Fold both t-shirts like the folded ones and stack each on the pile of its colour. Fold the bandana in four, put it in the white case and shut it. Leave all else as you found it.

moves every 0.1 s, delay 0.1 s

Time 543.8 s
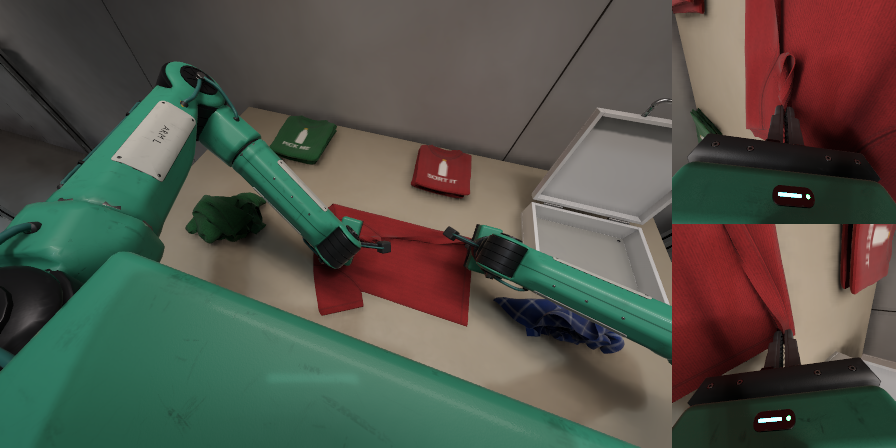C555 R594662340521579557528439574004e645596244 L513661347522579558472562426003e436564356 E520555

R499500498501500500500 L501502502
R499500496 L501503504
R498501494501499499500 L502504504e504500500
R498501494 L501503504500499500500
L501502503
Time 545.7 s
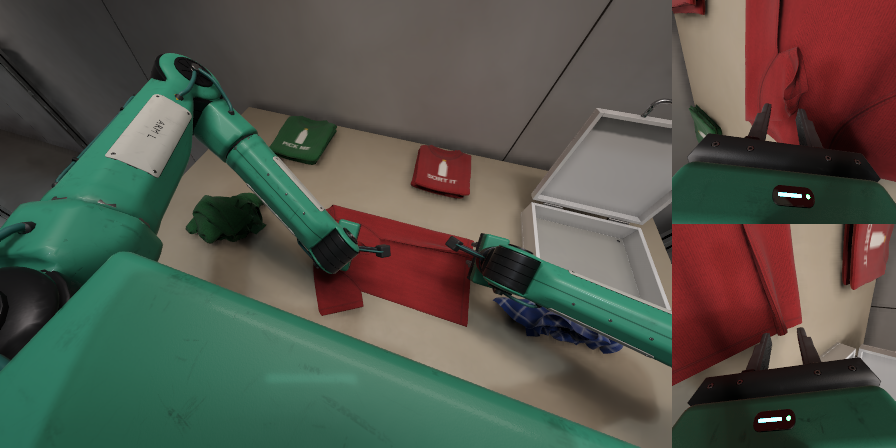C555 R589654328520581555528441576038e648593239 L510655338520581555472558424037e436561356 E520555

R489485472485501505500 L487485466485500505500e493485500
R489486472483501506500e501492504 L487487465483500506503e493484499
R489490471482500506500e502492504 L487490465482500506500
R488495469482499506503e502492504 L488495464482500506500
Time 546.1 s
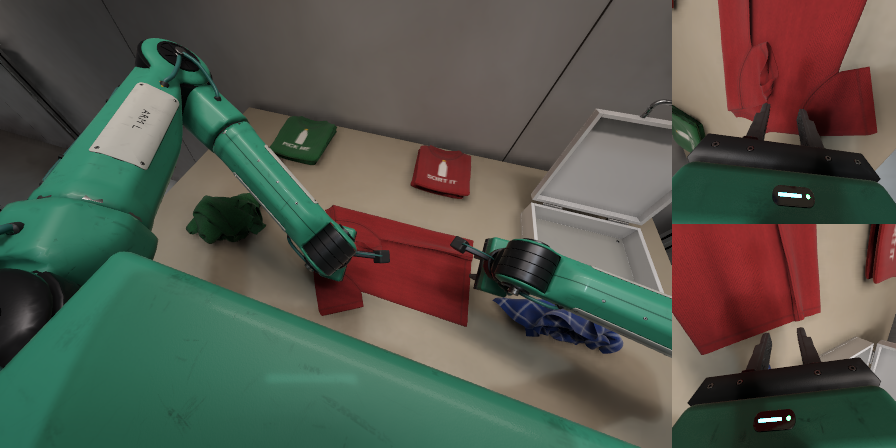C555 R585648316514591538532459586038e650588238 L504648324514592538469540414040e433555356 E520555

R488501468483500506500 L488502463483500506500
R488507467484500506500 L487508463484500506500
R488513470486500505500 L488512467486500505500
R490514475488500504500 L490514473488500504500
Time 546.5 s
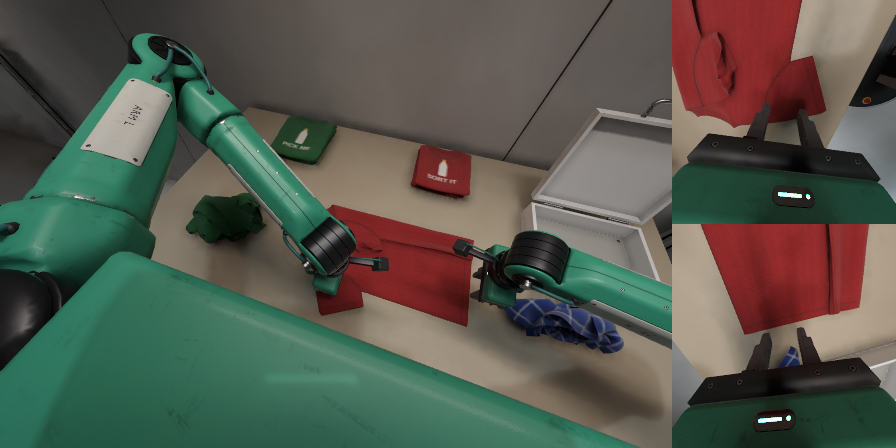C555 R580648302505599515534484593038e651586238 L499648309505599514466515407040e432555356 E520555

R493512481491500503500 L493513481491500503500e501510500
R495509487494500502500 L495509487494500502500
R497505493 L497504493
hold
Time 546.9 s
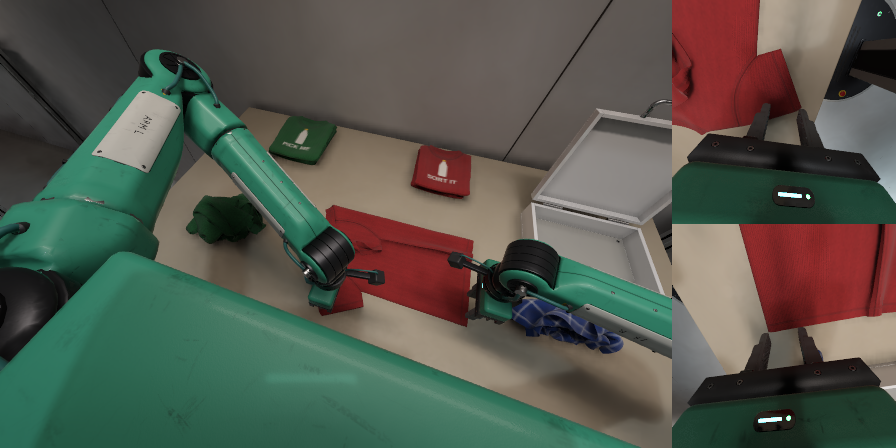C555 R577654294501600501534498594041e650588238 L496654300500600501466501406040e433560356 E520555

R499499499
hold
R499500499500500500497 L499500499500500500497
R499502499 L499503499
R499506498 L498507498
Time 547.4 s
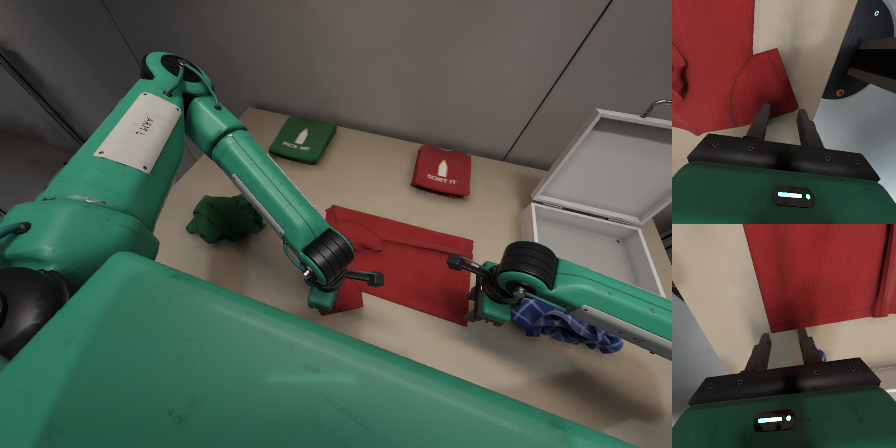C555 R576655294500600501534499594038e650589238 L496654300500600500466500406037e433561356 E520555

R499511497499501500497 L497511498
R499514497499501500496 L496515498500501500497
R499515498 L497516498
R499515498 L498516498
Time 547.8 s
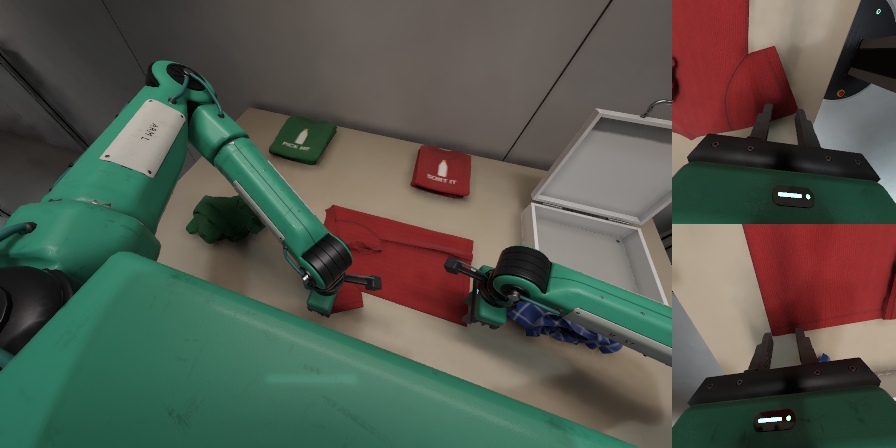C555 R576659293500600500535500594034e649591237 L495659299500600500465500406034e433564356 E520555

R499514498 L499515499
R499512499 L499513499e502507500
R499509500 L499509499
R499506500 L499506500
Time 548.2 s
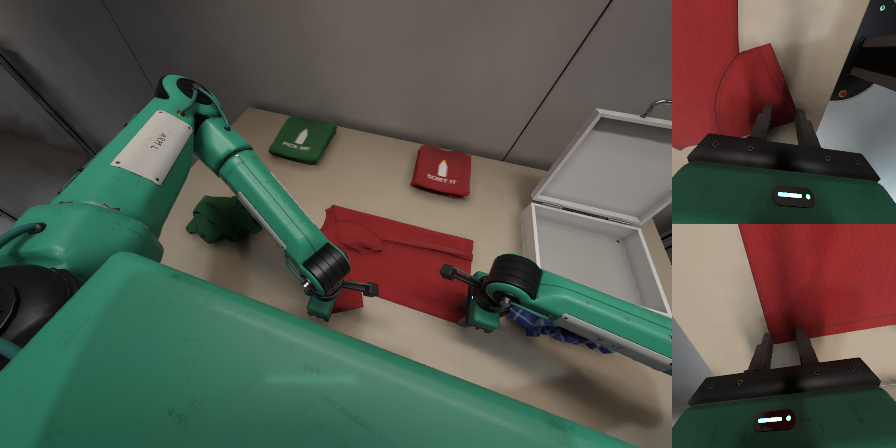C555 R576665292500600500535500594034e648593237 L494665299500600500465500406034e433569355 E520555

R500503499 L499504500
hold
hold
R500502500499500501495 L499504501500500500495
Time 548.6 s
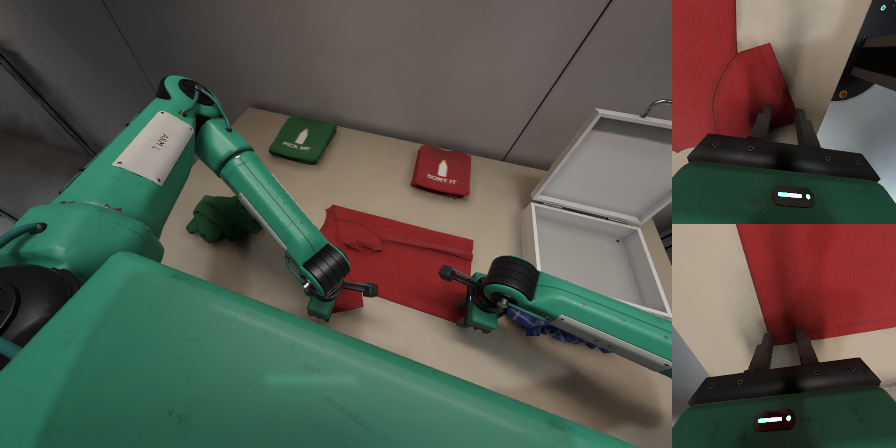C555 R576666293500600500535500594034e648594237 L495666299500600500465500406034e434569356 E520555

R500502501500500501490 L500504502500500500490
R500502502500500500500
R500502501499500500496 L500504503501500500495
R501502502 L500504504
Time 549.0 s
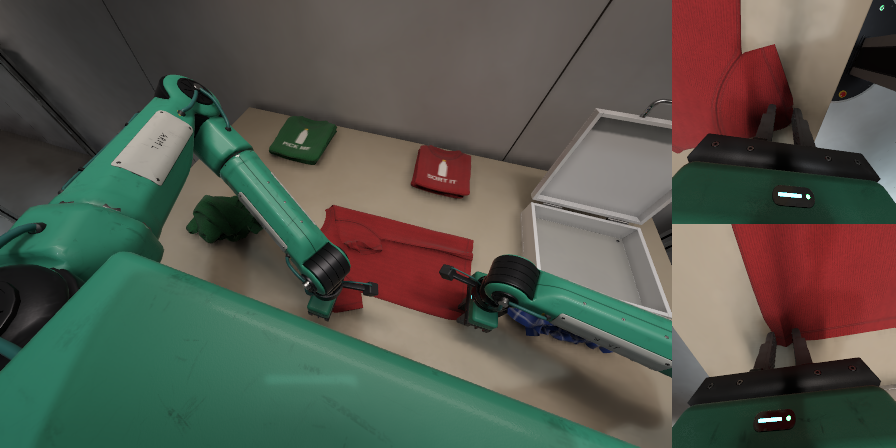C555 R576666294500600500535500594024e648594237 L495666300500600499465499406025e433569356 E520555

R501502502500500500495 L500504504500499500495
R501502502 L500504503
R501502501500500500495 L500504503501500500495
R501502502 L500504503
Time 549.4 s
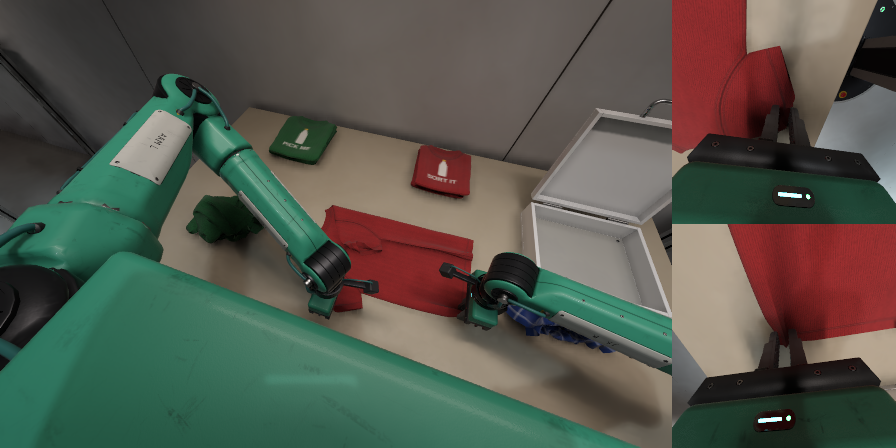C555 R577666294500600500535500594015e648594238 L495666301500600499465499406015e433569356 E520555

R501502502499500500497 L500504503500500500497
R501503502 L500504504
R501503502 L500504504500500500495
L500504503
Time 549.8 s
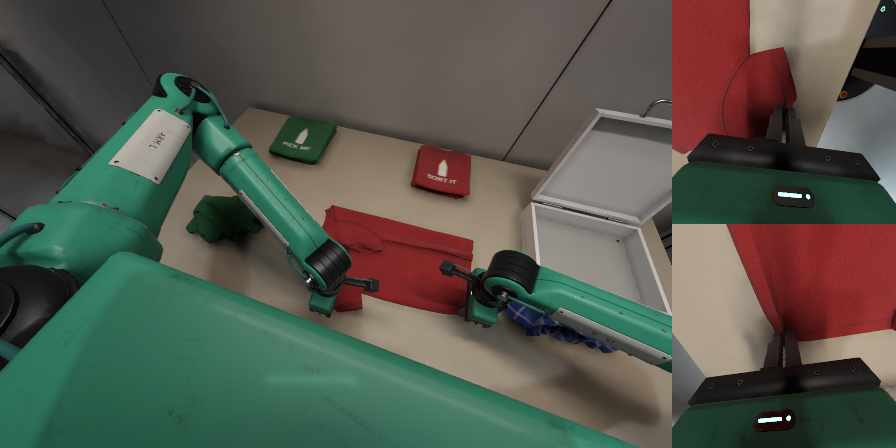C555 R577666295500600500535501594005e648594239 L495666302500600499465499406006e433568356 E520555

R501502502 L500504503
hold
L500504502
hold
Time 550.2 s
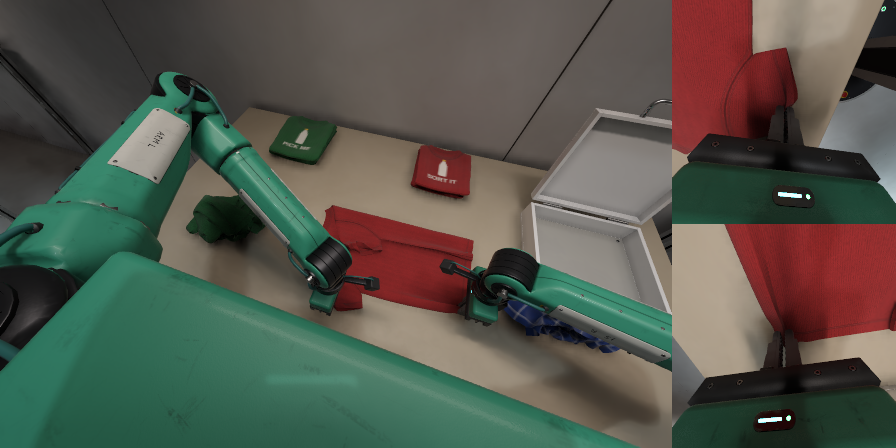C555 R578666296500600499535501594005e648594239 L496666302500600499465499406003e432568356 E520555

hold
R500500499499500500500 L500498501500500501500
R500497500498500501500 L500491502498500501500
R500493501496500502500 L501482503496500501500
R500488501494500502500 L501474505494500502500e493475501
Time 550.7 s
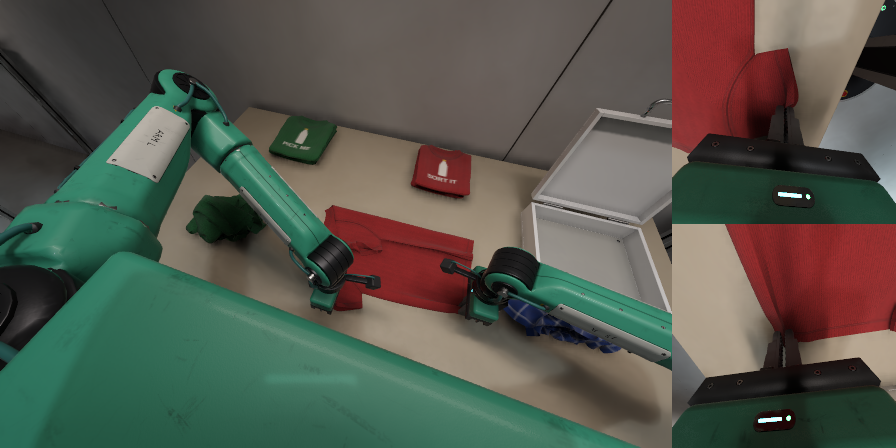C555 R577666296499600498535502594005e648593239 L496664303499600498465498406003e432566356 E520555

R500487502494500502500e499498506 L502472508494500502500e495472501
R501488503494500502500e499493510 L503474511494500503500
R501491504493500502500 L505477514494500503500
R502491507494500502500 L506479517493500502500
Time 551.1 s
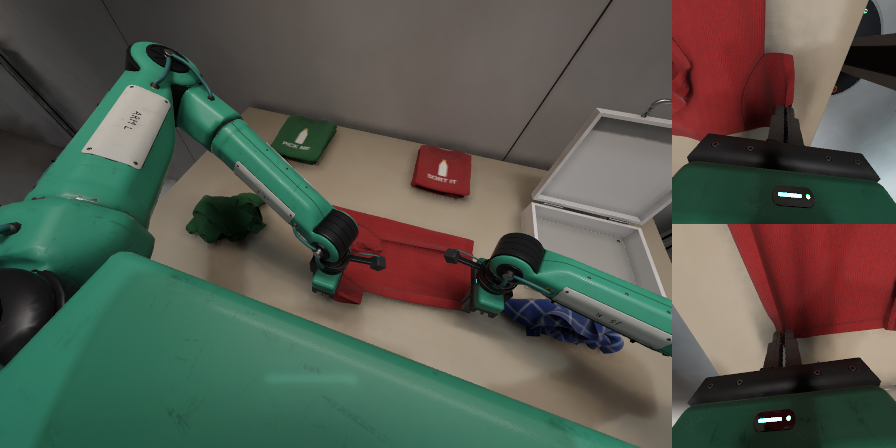C555 R578661297496599489535511593005e648591241 L497654306496599490465489407003e429556356 E520555

R502492507494500502500 L506481519494500502500
R502492507494500502500 L507483520494500502500
R502493507494500502500 L507485521494500502500
R502494508494500502500 L508487522494500502500
